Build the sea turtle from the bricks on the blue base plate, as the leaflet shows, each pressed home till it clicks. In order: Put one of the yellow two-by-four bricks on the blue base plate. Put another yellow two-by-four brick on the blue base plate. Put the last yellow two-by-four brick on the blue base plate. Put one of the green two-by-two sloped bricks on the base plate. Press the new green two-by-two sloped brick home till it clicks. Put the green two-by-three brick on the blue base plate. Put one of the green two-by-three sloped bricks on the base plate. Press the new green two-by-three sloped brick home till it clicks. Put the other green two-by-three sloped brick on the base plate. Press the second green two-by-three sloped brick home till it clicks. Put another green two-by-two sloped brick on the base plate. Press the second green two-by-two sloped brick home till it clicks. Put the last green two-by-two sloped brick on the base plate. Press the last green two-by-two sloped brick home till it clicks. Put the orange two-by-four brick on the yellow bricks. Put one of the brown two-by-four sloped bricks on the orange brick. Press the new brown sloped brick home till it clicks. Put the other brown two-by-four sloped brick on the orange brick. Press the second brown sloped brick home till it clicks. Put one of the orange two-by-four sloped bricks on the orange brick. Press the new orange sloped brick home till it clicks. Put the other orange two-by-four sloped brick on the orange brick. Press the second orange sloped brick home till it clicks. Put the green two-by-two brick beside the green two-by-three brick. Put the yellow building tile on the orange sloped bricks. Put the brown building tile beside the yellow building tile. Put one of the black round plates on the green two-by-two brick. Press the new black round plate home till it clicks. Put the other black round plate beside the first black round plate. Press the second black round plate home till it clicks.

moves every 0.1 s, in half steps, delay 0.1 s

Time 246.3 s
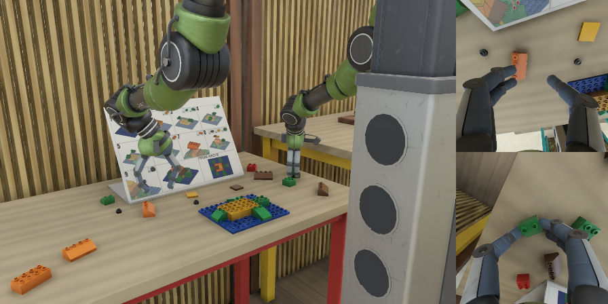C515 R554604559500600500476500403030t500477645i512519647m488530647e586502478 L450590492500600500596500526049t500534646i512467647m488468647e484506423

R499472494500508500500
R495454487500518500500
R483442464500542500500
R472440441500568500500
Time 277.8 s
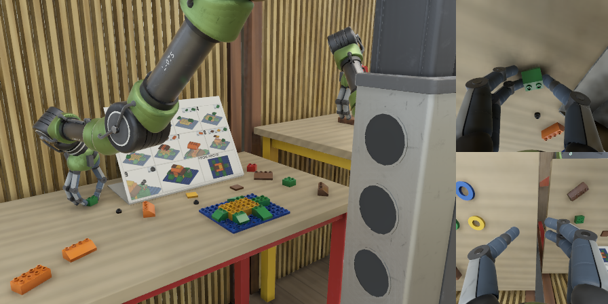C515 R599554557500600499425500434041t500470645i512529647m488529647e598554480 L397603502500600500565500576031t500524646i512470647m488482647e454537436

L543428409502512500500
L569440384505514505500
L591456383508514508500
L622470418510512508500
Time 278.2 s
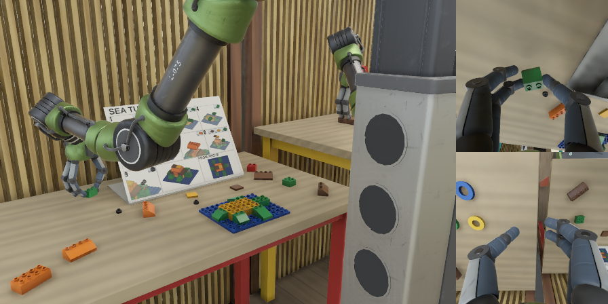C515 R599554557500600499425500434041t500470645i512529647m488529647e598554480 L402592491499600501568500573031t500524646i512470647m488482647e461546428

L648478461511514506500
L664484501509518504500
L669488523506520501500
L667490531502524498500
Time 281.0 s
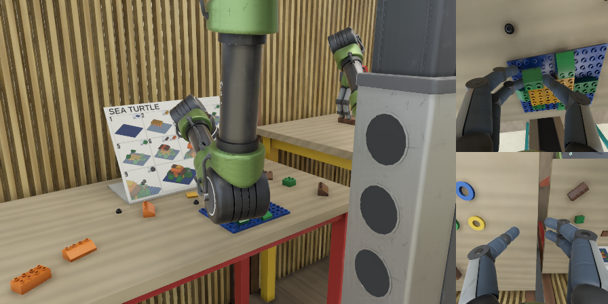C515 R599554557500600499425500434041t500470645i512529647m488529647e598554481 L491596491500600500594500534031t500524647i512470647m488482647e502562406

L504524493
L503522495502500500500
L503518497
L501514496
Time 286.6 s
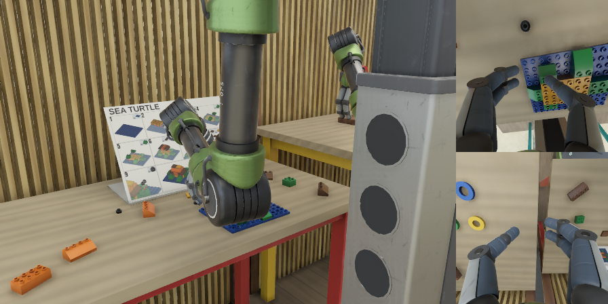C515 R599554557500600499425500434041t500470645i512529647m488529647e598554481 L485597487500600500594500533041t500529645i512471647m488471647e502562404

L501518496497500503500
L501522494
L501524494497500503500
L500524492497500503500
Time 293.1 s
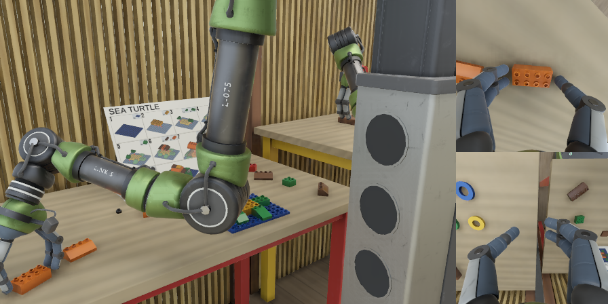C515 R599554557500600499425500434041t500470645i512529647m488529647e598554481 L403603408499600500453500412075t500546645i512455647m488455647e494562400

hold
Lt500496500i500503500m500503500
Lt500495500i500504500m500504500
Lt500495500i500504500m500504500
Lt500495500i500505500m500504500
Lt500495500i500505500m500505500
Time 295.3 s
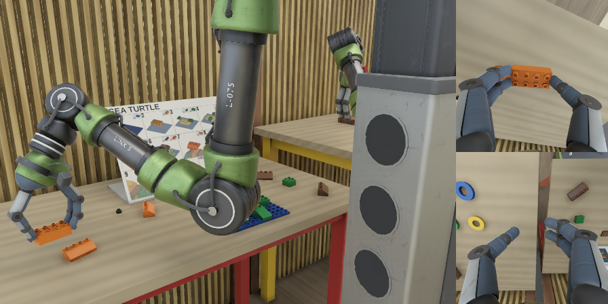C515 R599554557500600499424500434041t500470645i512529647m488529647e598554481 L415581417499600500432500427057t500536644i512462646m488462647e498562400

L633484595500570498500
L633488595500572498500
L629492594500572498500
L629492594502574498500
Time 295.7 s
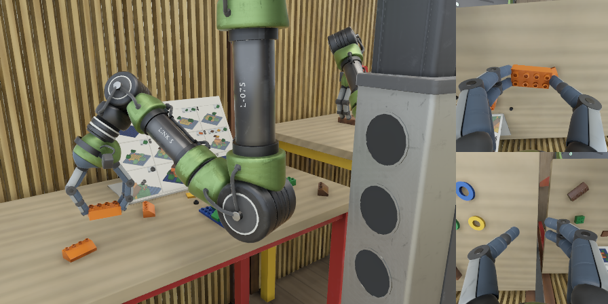C515 R599554557500600499425500434041t500470645i512529647m488529647e598554481 L436578433499600500409499459057t500536644i512462646m488462647e511562393

L627492593502574498500
L629492592502576498500
L629492592502576498500
L629492594502576498500
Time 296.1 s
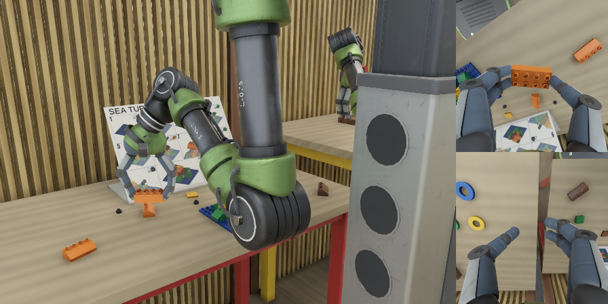C515 R599554557500600499425500434041t500470645i512529647m488529647e598554481 L457576448499600500400499499057t500536644i512462646m488462647e514561383

L629490594500574498500
L630490596501572496500
L632492597501570496500
L634496599501570496500
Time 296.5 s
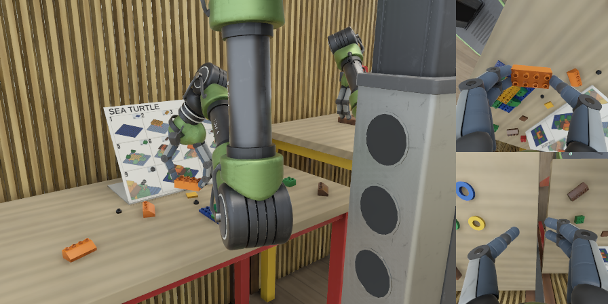C515 R599554557500600499425500434041t500470645i512529647m488529647e598554481 L477575463499600500408500540057t500536644i512462646m488462647e508561382

L632512597502568498500
L625534591502564498500
L601570571500556498500
L573598551501546496500
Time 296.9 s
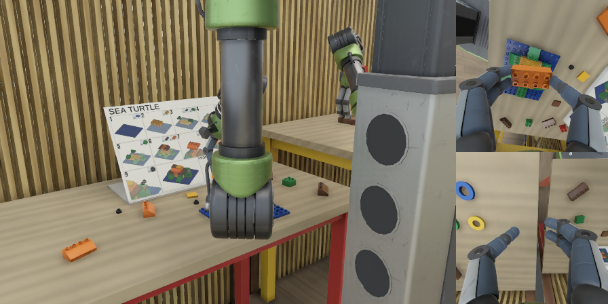C515 R599554557500600499425500434041t500470645i512529647m488529647e598554481 L498577479499600500429500571057t500536644i512462646m488462647e504562390

L541600529501530496500
L522584513
L507554504502506498500
hold
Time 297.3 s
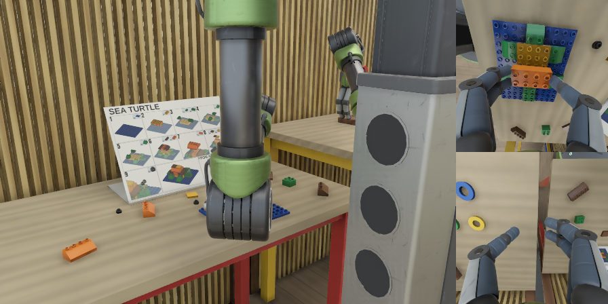C515 R599554557500600499425500434041t500470645i512529647m488529647e598554481 L505592484500600500442501582057t500536644i512462646m488462647e504562389

hold
hold
hold
L498502500500500498500
L498506500499500496500
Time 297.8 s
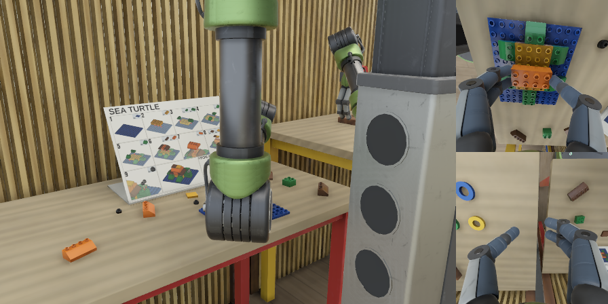C515 R599554557500600499425500434041t500470645i512529647m488529647e598554481 L505594484500600500443500582057t500536644i512462646m488462647e503562387

L496508499
L498508498
L498506498
L500506498
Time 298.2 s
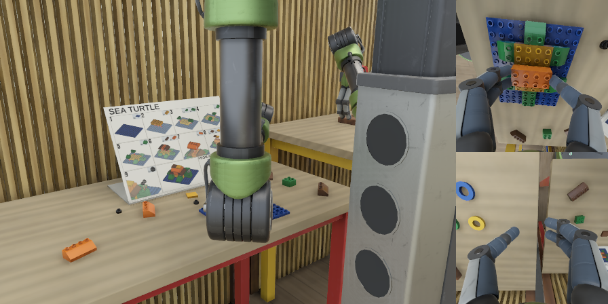C515 R599554557500600499425500434041t500470645i512529647m488529647e598554481 L505595485502600500443502582057t500536644i512462646m488462647e504562387

hold
L500502498
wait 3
L499510496
L499518494
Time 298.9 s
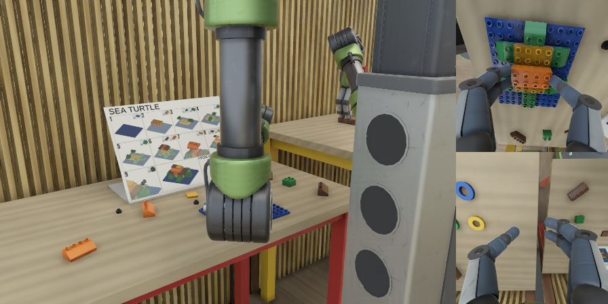C515 R599554557500600499425500434041t500470645i512529647m488529647e598554481 L505596484502600500443502582057t500536644i512462646m488462647e504562387

L500526492498500500500
L500534492
L500538490
L500538490496500501500
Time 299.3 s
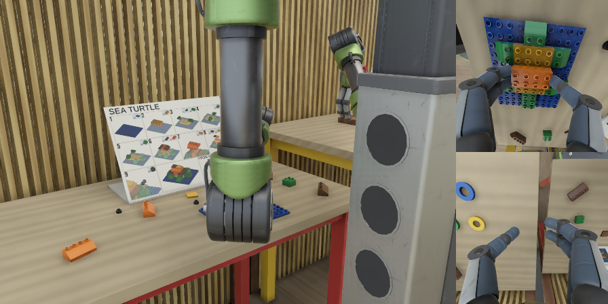C515 R599554556500600499424500434041t500470645i512529647m488529647e598553481 L505597484502600500443501582057t500536644i512462646m488462646e504562387

hold
hold
hold
hold
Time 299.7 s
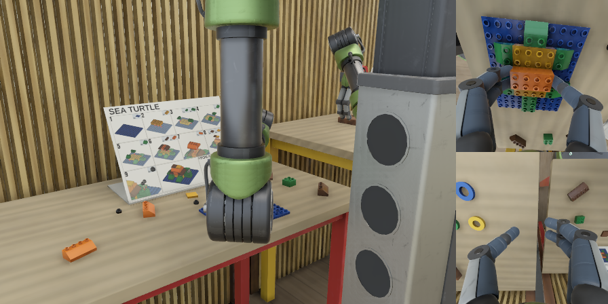C515 R599554557500600499425500434041t500470645i512529647m488529647e598554481 L505599484502600499443502582057t500536644i512463646m488463646e504562387

L499512496t500481496i500515498m500515498
L500500498t500499500i500500501m500500501
L500494500498500500500t500501500i500499500m500499500
L500488500t500502500i500498500m500498500
L500468500t500503500i500497500m500497500
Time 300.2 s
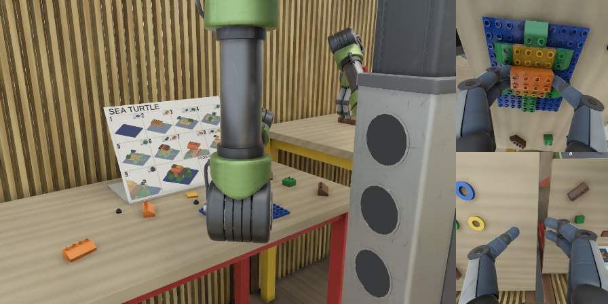C515 R599554557500600499425500434041t500470645i512529647m488529647e598554481 L505599484502600498443503582061t500539644i512460646m488460646e504562387

L502442502500498500500t500508501i500493500m500493500
L508408520500490500500t500508501i500493500
L515390542500480500500i500496500m500496500
L527410582500470500500t500502501
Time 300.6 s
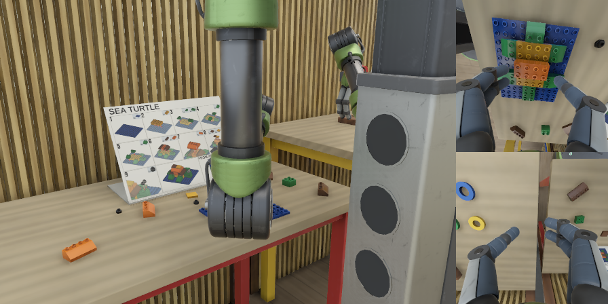C515 R599554556500600499424500434041t500470645i512529647m488529647e598554481 L506589486502600498441503580075t500546645i512454646m488455646e504562391

L536450616500464502500
L545494641500458502500
L547520650502454502500
L549534650502452502500
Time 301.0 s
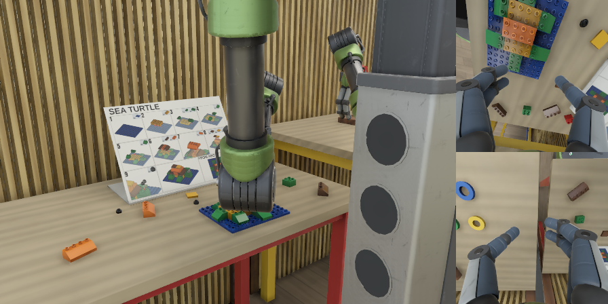C515 R599554557500600499425500434041t500470645i512529647m488529647e598554481 L511581505502600498425503566076t500547645i512454646m488454646e508561413

L549540650503452503500
L549542650503452503500
L547542650503454503500
L544540643504460501500
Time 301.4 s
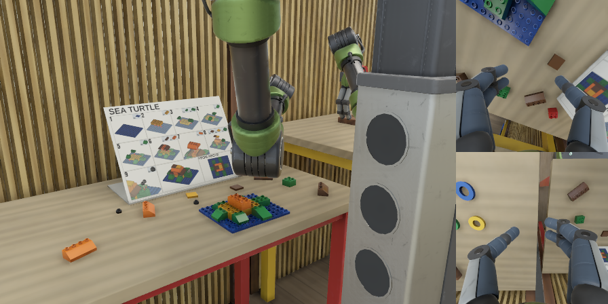C515 R599554557500600499425500434041t500470645i512529647m488529647e598554481 L520588530501600499410501544076t500547646i512454646m488454646e514553438

L541536630502466500500
L531530603502474500500
L523520573502482500500
L512512539
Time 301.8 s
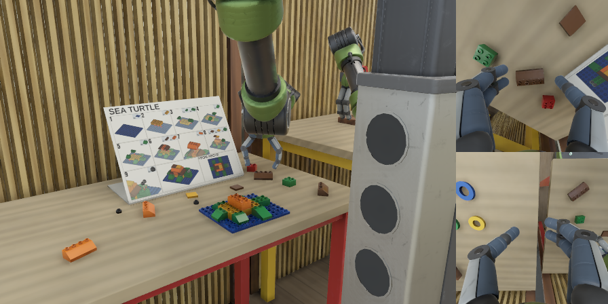C515 R599554557500600499425500434041t500470645i512529647m488529647e598554480 L526594551500600499403500526076t500547646i512454646m488454646e521536461

hold
hold
hold
hold
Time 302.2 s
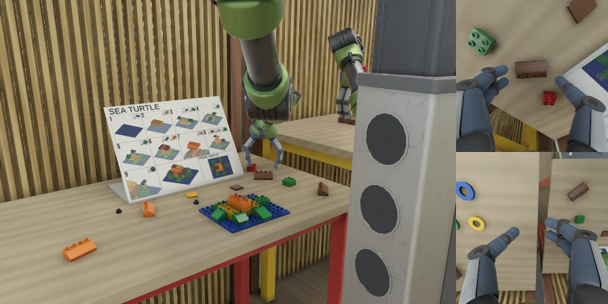C515 R599554557500600499425500434041t500470645i512529647m488529647e598554480 L527595554500600500403500523076t500547646i512454646m488454646e523529467

hold
L500514498
L500528498
L501540496
L501542496
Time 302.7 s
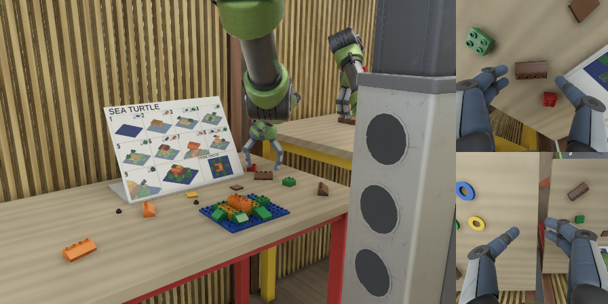C515 R599554557500600499424500434041t500470645i512529647m488529647e598554480 L527597555500600500403500523076t500547646i512454646m488454646e523528467

L499538496
L499528496
hold
hold
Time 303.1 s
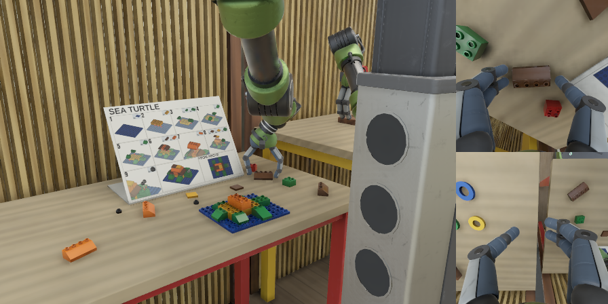C515 R599554557500600499425500434041t500470645i512529647m488529647e598554480 L527603554500600500403500523076t500547646i512454646m488454646e524526469

L498500498
hold
hold
hold
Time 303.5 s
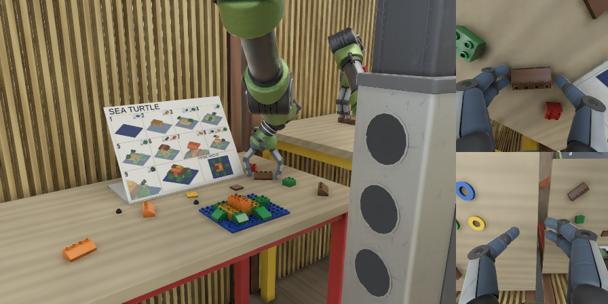C515 R599554557500600499425500434041t500470645i512529647m488529647e598554480 L527604555500600500403500523076t500547646i512454646m488454646e524526469

Lt500492500m500513500
hold
Lt500493500
hold
Lt500496500m500507500
Lt500494499m500510499
Lt500492499m500512499
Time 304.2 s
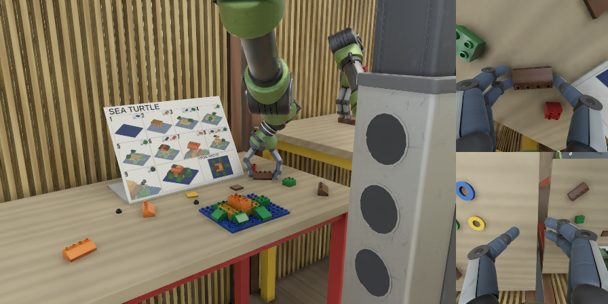C515 R599554557500600499425500434041t500470645i512529647m488529647e598554480 L527604555500600500403500523065t500541646i512454646m488464647e524526469

Lt500491499m500514498
Lt500490499m500516497
Lt500489499m500518496
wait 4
L499496496
hold
hold
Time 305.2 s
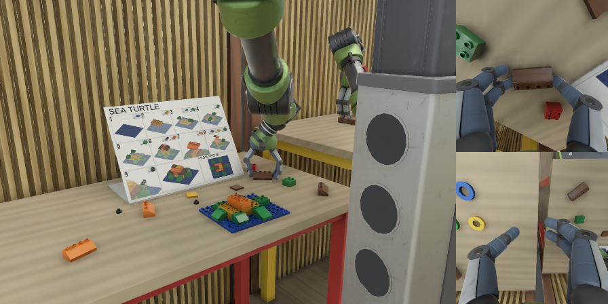C515 R599554557500600499425500434041t500470645i512529647m488529647e598554480 L527604555500600500403500523063t500540645i512454646m488465647e524526469

L499498496
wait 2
L498494498
L497490495
L492476482502504500500
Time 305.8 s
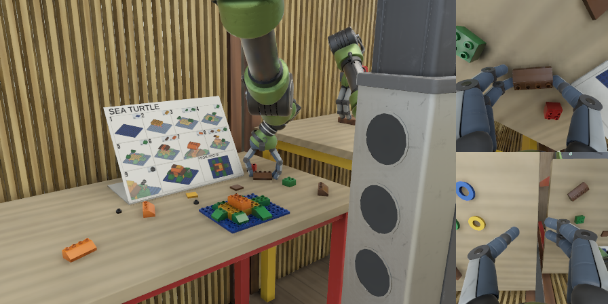C515 R599554557500600499425500434041t500470645i512529647m488529647e598554480 L527604554500600500403500523063t500540645i512454646m488465647e524526469

L485462464502508500500
L473454435500516500500
L464452410500524500500
L455454388500532500500
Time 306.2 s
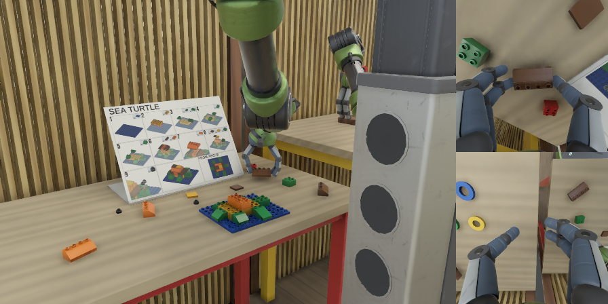C515 R599554557500600499425500434041t500470645i512529647m488529647e598554480 L526599550500600501404500527063t500540645i512454646m488465647e521535461

L449454368500540500500
L442452354498548500500
L440452345498554500500
L436452343498556500500
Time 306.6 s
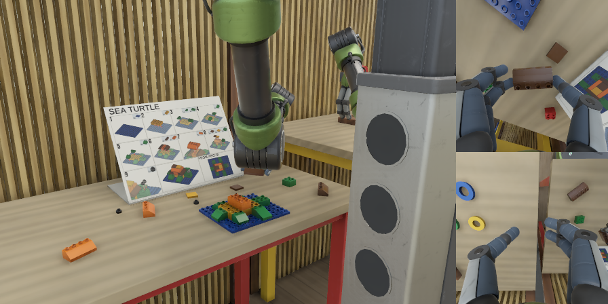C515 R599554557500600499425500434041t500470645i512529647m488529647e598554480 L518592531500600501411500546063t500540645i512454646m488465647e515552439

L437452341500558500500
L437452341500558500500
L437454341500556502500
L439472347500550502500
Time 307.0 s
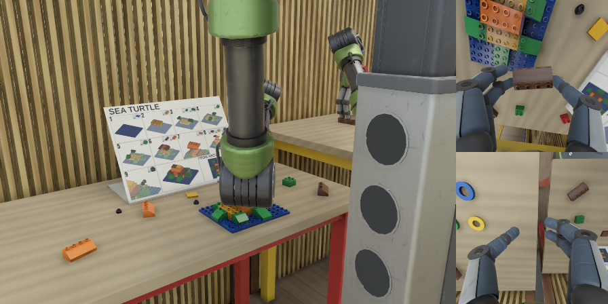C515 R599554557500600499425500434041t500470645i512529647m488529647e598554481 L508584506501600501430500572063t500540645i512454646m488465647e507561413

L448508366498544502500
L458542392498534500500
L474560431498522500500
L487556464
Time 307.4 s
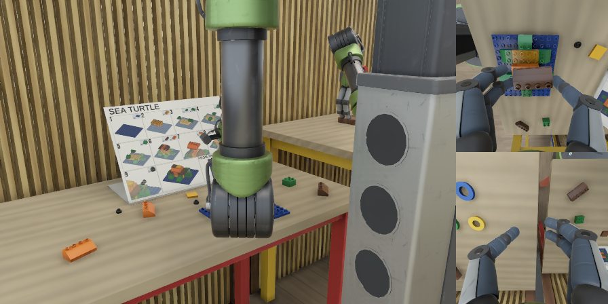C515 R599554557500600499425500434041t500470645i512529647m488529647e598554481 L499583483500600500452500588063t500540645i512454646m488465647e505562388

L497536487
hold
hold
hold
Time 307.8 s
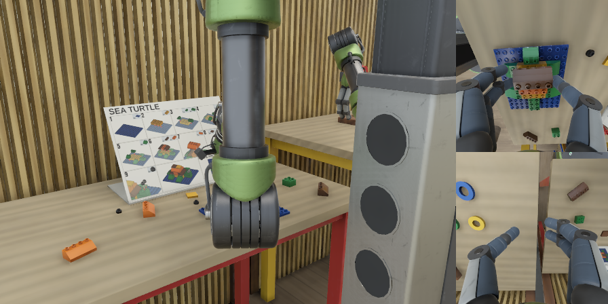C515 R599554557500600499425500434041t500470645i512529647m488529647e598554481 L497591479501600500456500590063t500540645i512454646m488465647e505561381

hold
hold
hold
L500500500
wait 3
L504506499502502500500
L507512497502504500500
L509522498
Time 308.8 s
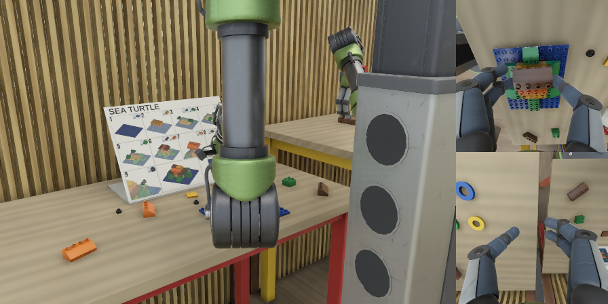C515 R599554557500600499425500434041t500470645i512529647m488529647e598554481 L497591479501600500456500590063t500540645i512454646m488465647e505561381

L508526500502502500500
L506526501
L504520501
L502514500
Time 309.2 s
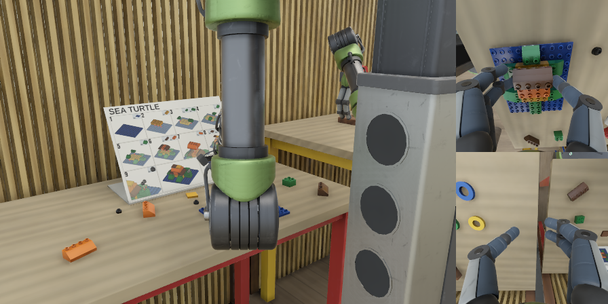C515 R599554557500600499425500434041t500470645i512529647m488529647e598554481 L498595479500600501457499590063t500540645i512454646m488465647e505561379

L502510498
L500506498
hold
hold
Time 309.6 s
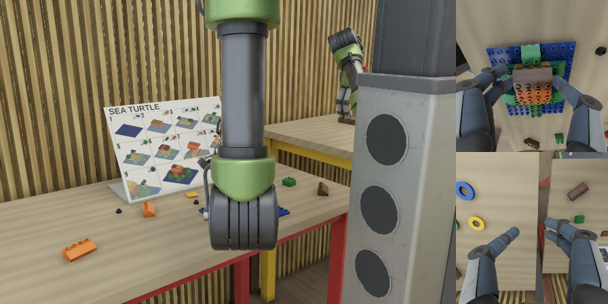C515 R599554557500600499425500434041t500470645i512529647m488529647e598554481 L499597479500600501457499590063t500540645i512454646m488465647e504561379

Lt500499500m500502500
Lm500501500
Lt500501500i500499500m500499500
L500496500t500502500i500497500m500499500
L500482498t500503500i500496500m500497500
L502466498500498502500t500503500m500497500
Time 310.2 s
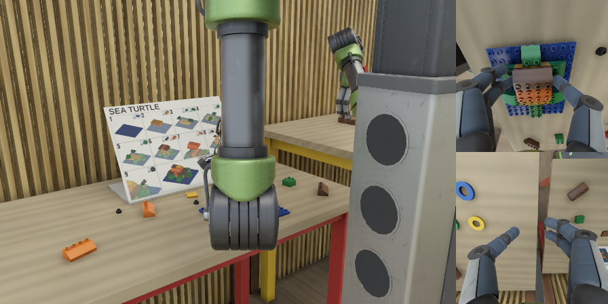C515 R599554557500600499425500434041t500470645i512529647m488529647e598554481 L499597479500600501457499590067t500542645i512452646m488463647e504561379

L504460493i500501500
L507466485t500502500i500503500m500494500
L518478467i500505500
L525490452
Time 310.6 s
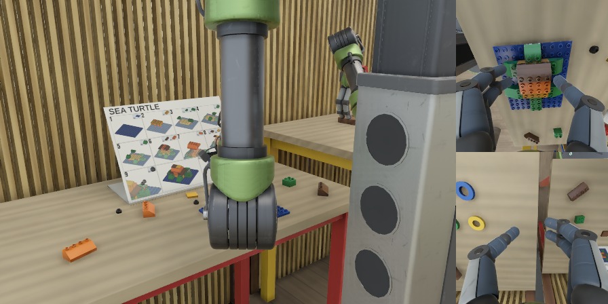C515 R599554557500600499425500434041t500470645i512529647m488529647e598554481 L499591478499600501456499590072t500545645i512453646m488459647e504561379

L528498447
L524506454
L515512469
L508516483498500498500
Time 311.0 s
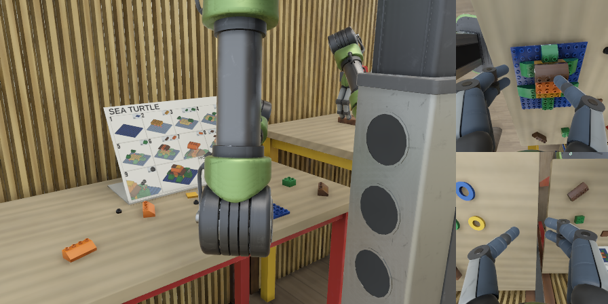C515 R599554556500600499425500434041t500470645i512529647m488529647e598554481 L504591471499600501456499590072t500545645i512455646m488456647e502559372

L502520492497500497500
L501524494493500496500
L501526494491500496500
L502534490489500495500
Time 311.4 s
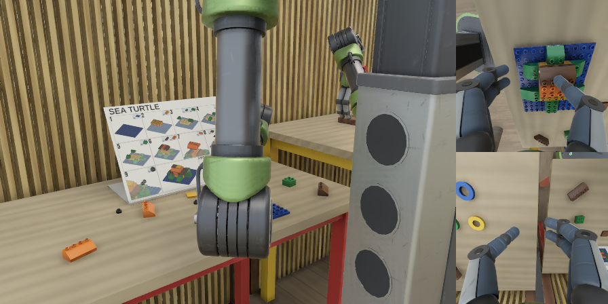C515 R599554557500600499425500434041t500470645i512529647m488529647e598554481 L504593469500600500456500590072t500545645i512455646m488456647e502559370

L502538490487500495500
L502540490485500495500t500500501
hold
L502536492486502497500t500499502
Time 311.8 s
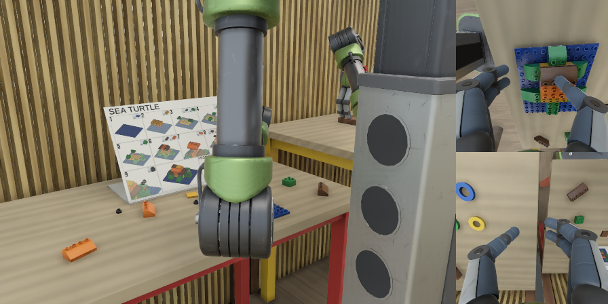C515 R599554556500600500425500434041t500470645i512529647m488529647e598553481 L504594469501600499456501590074t500546644i512455646m488456647e502558371

L501520496492502498500t500499503
L500502500498502500500
L500488502498500500500
L500478502498500500500t500499502
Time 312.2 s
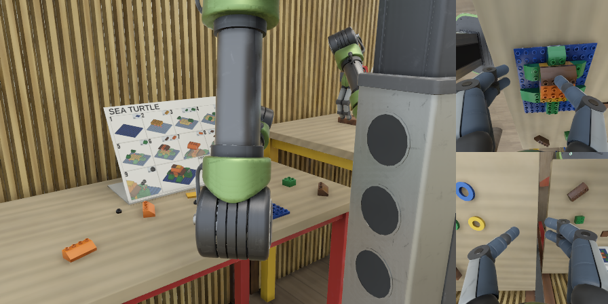C515 R599554556500600499425500434041t500470645i512529647m488529647e598554481 L504594469499600501456498590073t500546646i512455646m488456647e501558369

L500476502
hold
Lt500500499
hold
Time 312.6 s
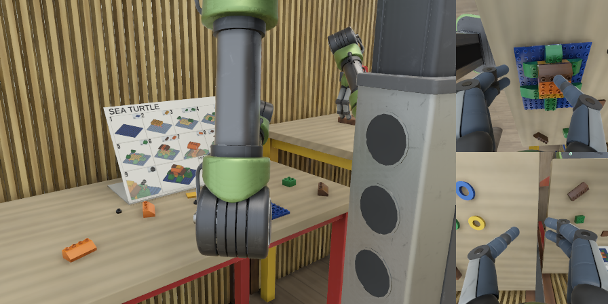C515 R599554557500600499424500434041t500470645i512529647m488529647e598554481 L504591470499600501456499590072t500545647i512455646m488456647e501559371

L500500498
Lt500501499
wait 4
R525500508 L500492498t500501500i500499501m500498500
R553500520 L504482501
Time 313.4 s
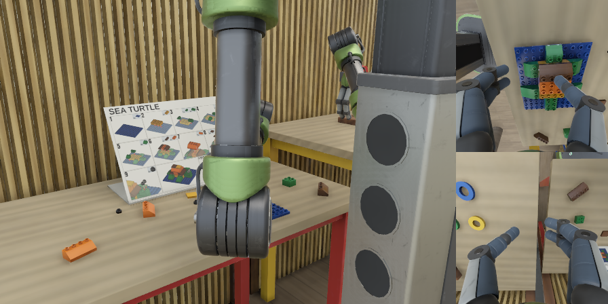C515 R599554557500600499425500434041t500470645i512529647m488529647e598554481 L504591470500600500456500590073t500546645i512455646m488456647e501559371

R594498537 L520474513500504500500i500499500
R619498547502500502500 L541470527500508500500
R613498545 L572462553500514500500
R589498534502500500500 L599454573500520500500
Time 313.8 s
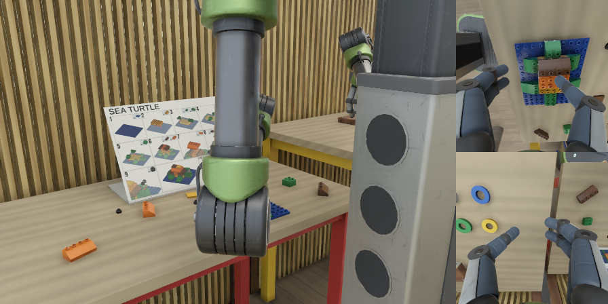C515 R611554562500600499425499434041t500470645i512529647m488529647e603552484 L507588471500600500458500591075t500547645i512454647m488455647e501560374

R551500517 L618450587500526500500
R525498508 L627454591500530498500
L633468595500532498500
L635484595500532498500
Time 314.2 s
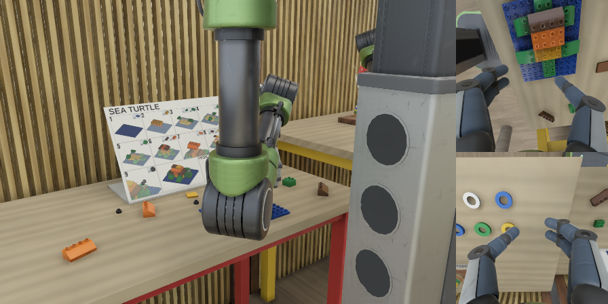C515 R622554566499600500424499434041t500470645i512529647m488529647e607551487 L524581485499600500470500595075t500547645i512454646m488454647e504562394

L636504598500534498500
L634520597500534498500
L631540594502534498500
L625554591502532498500
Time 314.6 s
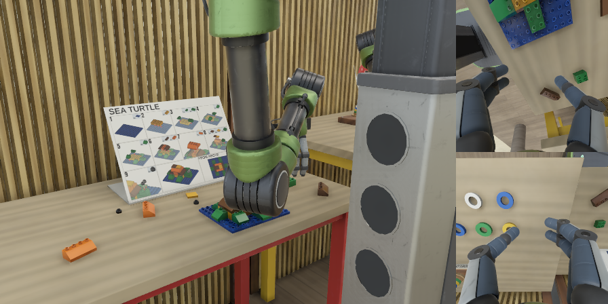C515 R623554566500600500425500434041t500470645i512529647m488529647e607551487 L546580501499600500488500599075t500547645i512454646m488454647e513561413

L616564585502528498500
L606564577500524498500
L583554559500518498500
L560542544502512498500
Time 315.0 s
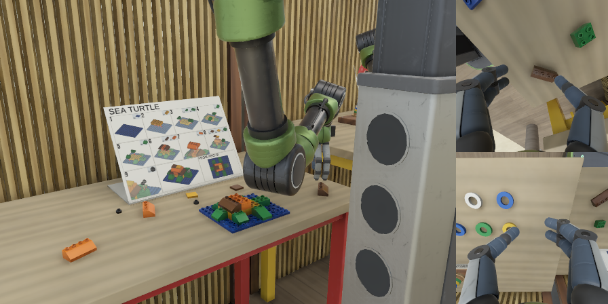C515 R623554566500600500425500434041t500470645i512529647m488529647e607551487 L566589515499600500505500600075t500547645i512454646m488454647e523556426

L534524524
hold
hold
hold
